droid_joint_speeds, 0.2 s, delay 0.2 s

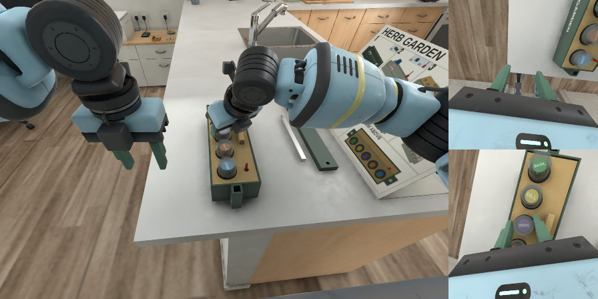R joints 111 27 -82 103 68 -78 50, 559 -41 1010, 42 23 -88, 45 -89 -2, 41. L joints 125 34 -83 114 104 -97 76, 416 114 1070, 1 -1 -100, -10 -99 1, 52. Torso joints 433. Base. Head -6 47. Camera 179 -8 1343, 68 -7 -73, -10 -100 0

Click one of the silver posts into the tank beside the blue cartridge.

[0.00, 0.00, 0.00, 0.00, 0.00, 0.00, 0.00, 0.53, 0.00, 0.00, 0.00, 0.00, 0.00, 0.00, 0.00, 0.53, 0.000, 0.000, 0.000, 0.00, 0.00, 0.00]
